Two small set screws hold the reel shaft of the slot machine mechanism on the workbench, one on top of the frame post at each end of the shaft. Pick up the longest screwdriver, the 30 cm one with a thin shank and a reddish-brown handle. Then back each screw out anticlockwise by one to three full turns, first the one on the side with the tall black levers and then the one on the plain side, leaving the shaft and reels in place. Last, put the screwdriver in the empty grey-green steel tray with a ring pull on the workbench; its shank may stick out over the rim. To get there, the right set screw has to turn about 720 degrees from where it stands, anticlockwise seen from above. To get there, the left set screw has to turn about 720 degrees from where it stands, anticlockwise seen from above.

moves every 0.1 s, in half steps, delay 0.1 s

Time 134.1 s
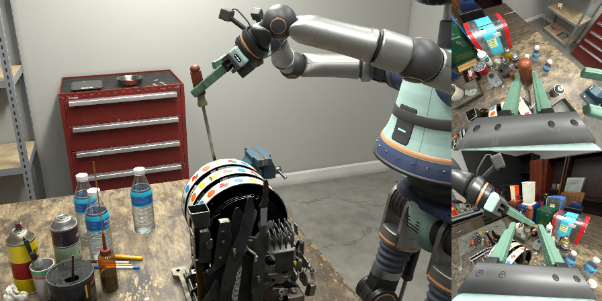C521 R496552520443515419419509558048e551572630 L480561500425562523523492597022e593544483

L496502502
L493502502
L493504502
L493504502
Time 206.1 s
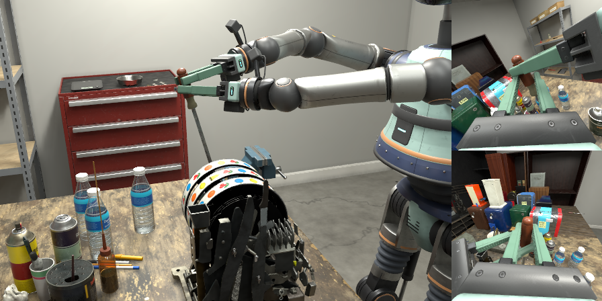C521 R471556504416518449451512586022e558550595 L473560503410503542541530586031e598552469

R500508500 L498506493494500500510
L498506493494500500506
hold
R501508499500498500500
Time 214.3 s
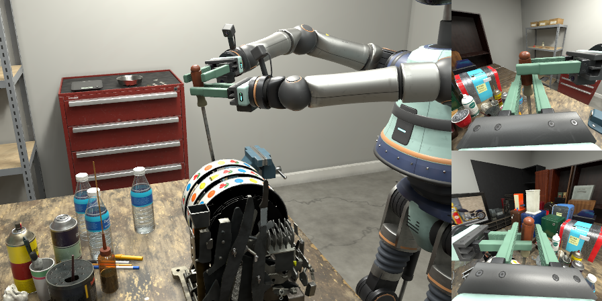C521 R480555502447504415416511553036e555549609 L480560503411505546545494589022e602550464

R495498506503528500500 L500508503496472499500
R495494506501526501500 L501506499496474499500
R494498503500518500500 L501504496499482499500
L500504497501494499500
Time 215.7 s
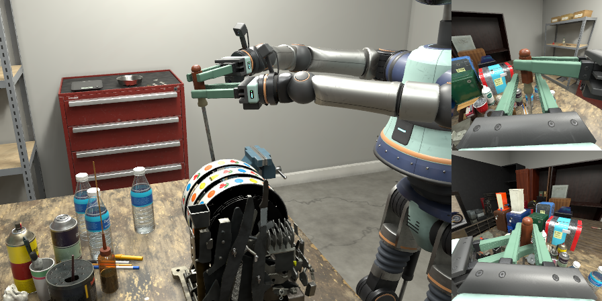C521 R479555503431505428429510569022e551563609 L480561502404508527527496596036e603560459

R501510496497476500500 L499502501504524498500
R501512496499476499500 L500496497504524498500
R501512496497476497500 L500496497504524498500
R499512499497474497500e522432477 L499498499504528498500e482488530
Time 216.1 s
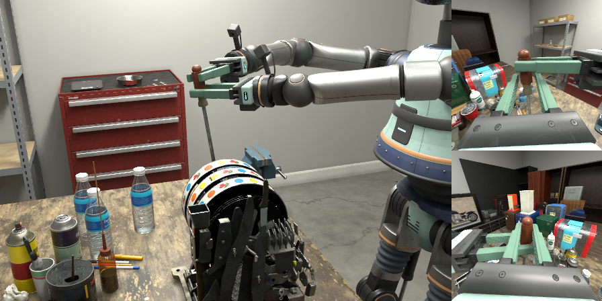C521 R480555502443503418418511557022e552557611 L480560503410507542542495591036e603548463

R496510502496470499500 L499504501504532498500
R499510499499468499500 L497506503506534497500
R501510499500468500500 L497502506504534498464
R504510498501478501500 L500500506503522500500
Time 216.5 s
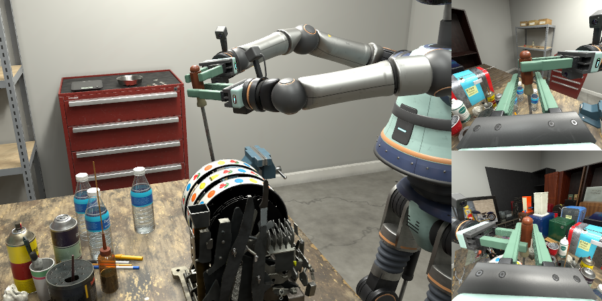C521 R479554502462499408408514538022e555549605 L480560503422506562561492579036e597549471

hold
L501498499
R501510499503498500514 L501500499500500500500
R501508499 L499502499
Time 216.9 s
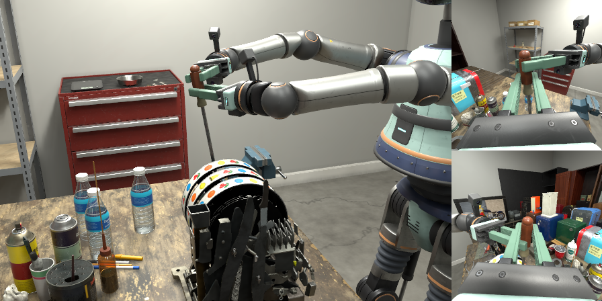C521 R480554502471498404405513529022e556552600 L480560504428505569569491572022e593554475

R500498500501502499500e496500507 L499506499500498500500
R499494501503514500500e494488527 L500506497499486501500
R496496502503526500500 L500508497496472502500
R497494500504532501500 L501508496494466500500
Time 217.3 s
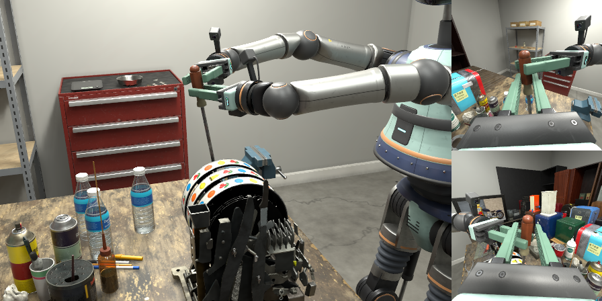C521 R479555502467500405406514532036e555552603 L480560504425505566566491575022e595552473

R500498500506532500500 L503508497493466499500
R500502500504526498500 L500510497494472497500
R497504500504522498500 L500510497496476499500
R496502502503522500500 L500510500496478499500
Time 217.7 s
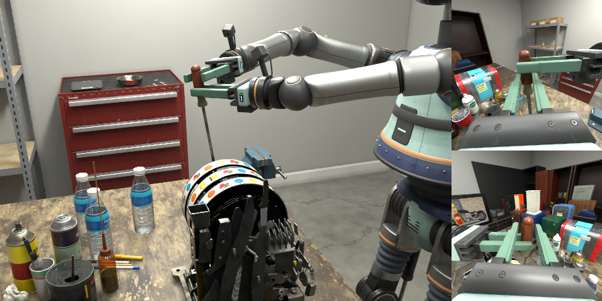C521 R480555502448503415416512552036e554552610 L480560503412506547546494588022e602547465

R497500500503522500500 L500508503496480499500
R494500503503520500500 L501508501497480497500e496584475
R496498502503518500500 L503504494499480499500
R497500500500512500500 L503504489500486500500
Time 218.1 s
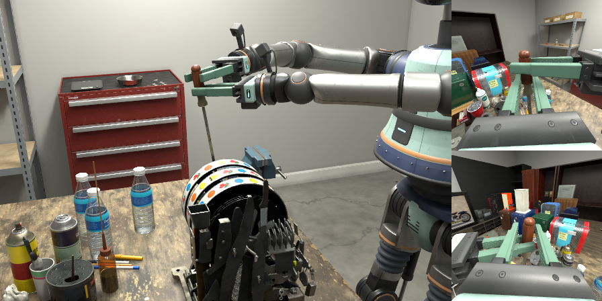C521 R479555503435505424425511565036e552561610 L480561504406508532532497595022e603558459

L500504492
L500504497500498500500
R500500500
hold
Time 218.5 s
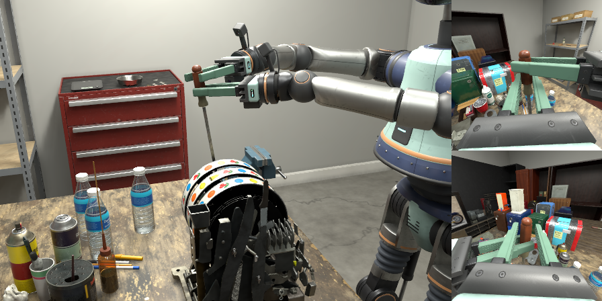C521 R479555503431505428429511569036e552563609 L480561502404508526526497597022e602565458

L499504499
hold
R500500500500500500464
L499502499
hold
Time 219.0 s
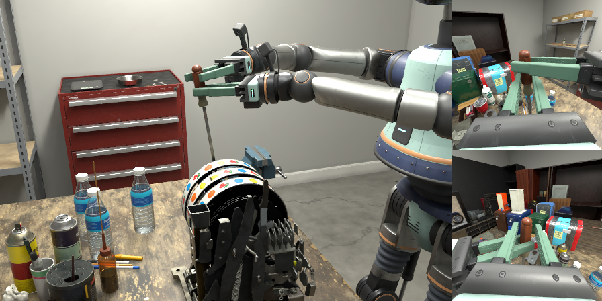C521 R479555503431505428429511569034e552563609 L480561502404508526526497597022e602565458

L499502501
hold
L500502500
R500502500 L500500500500500500513
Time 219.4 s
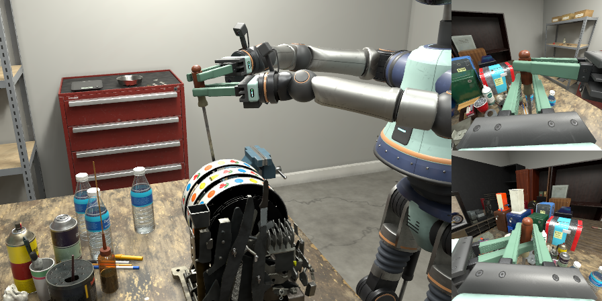C521 R479555503431505428429511569022e552563609 L480561502404508526526497597022e602565459

R500504500
R500506500500496500500 L499500504500506500500
R500506497500492500500 L500500506500512500500
R500508497500488500500 L500500506501514499500
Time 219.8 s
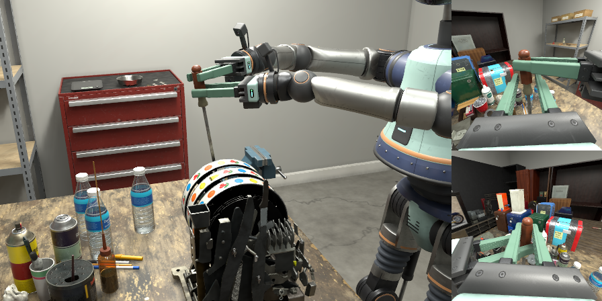C521 R479555503431505427428511569022e551563610 L480561503404508527527496596035e602564459

R500508497500486500500 L499508513503514497500
R500508500499486499500 L499504501501512499500
R501510499499486499500 L497500492503512500500
R503510497500486500500 L497496489503512500500
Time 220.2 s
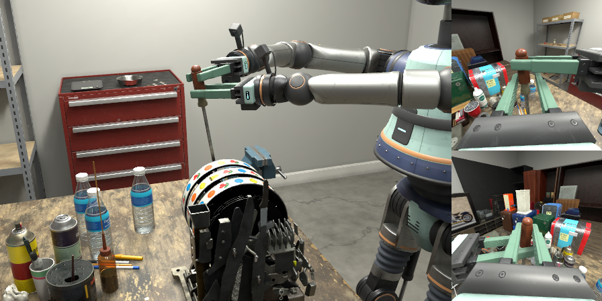C521 R479555503439504421422512561022e552560611 L480561504407508537537495593035e603551462

R501510496500488500500 L500500494501512499500
R501512496501488499500 L500502497501512499500
R500512497500486497500 L499502499501514499500
R499512499499480499500e515464478 L499500501504522498500
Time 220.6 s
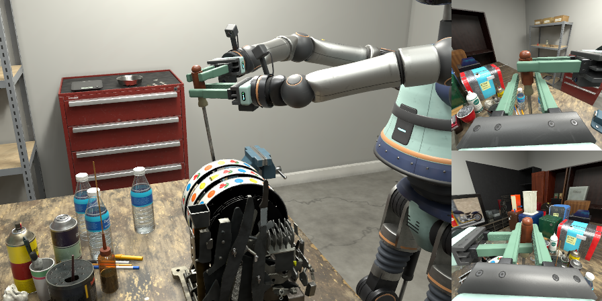C521 R480554502446502416416512554022e553554611 L480560503411507546545494589035e602542468

R500510500497472500500e510484469 L499498504506530500500e472528521
R501510499497466500500e505510460 L497500503506534500500
R503510497500468500500e500528456 L499504501504532498465e458564527
R503510497503482500500 L502504504501520499500
